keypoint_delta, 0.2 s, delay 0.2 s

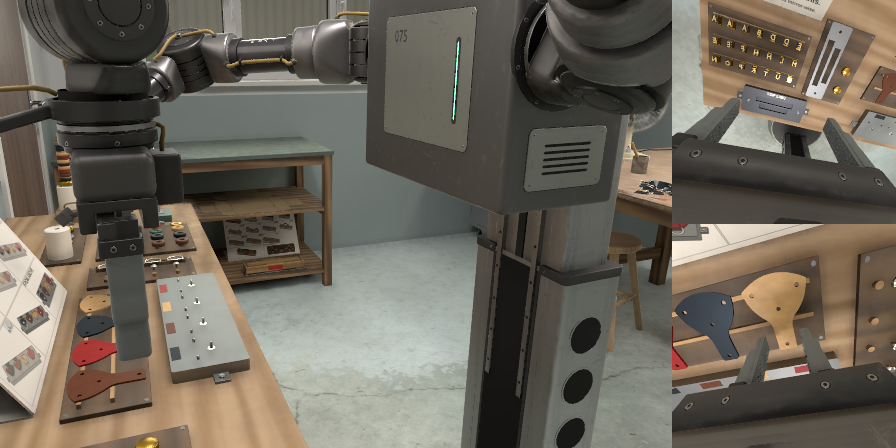R -399 407 950, 0 100 0, -35 0 94, 42. L -155 178 376, 0 100 0, -39 0 92, 110. Base. Camera 450, 0 29 96, 100 -1 0

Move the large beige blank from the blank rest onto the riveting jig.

R501520501 L500500500
